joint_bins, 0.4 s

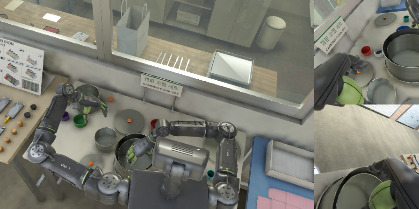R joints 86 12 -88 108 103 -59 -29, 282 112 204, 0 0 -100, -51 86 0, 96, tips 15 -12 123, 21 101 126, 4 106 125, -13 106 122, -28 103 103. L joints 84 71 -70 82 123 -88 -41, 442 359 293, -22 -13 -97, -50 87 0, 84, tips 15 3 125, 21 -96 125, 4 -96 126, -12 -97 122, -28 -98 106. Torso joints 454. Base. Camera -341 120 1441, 62 -4 -78, 5 -99 9

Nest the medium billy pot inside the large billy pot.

128 126 128 125 129 127 127 255 128 128 128 128 128 128 128 128 128 128 128 128 127 129 128 127 127 128 125 128 127 126 223 128 128 128 128 128 128 128 128 128 128 128 128 128 128 128 128 137 149 128
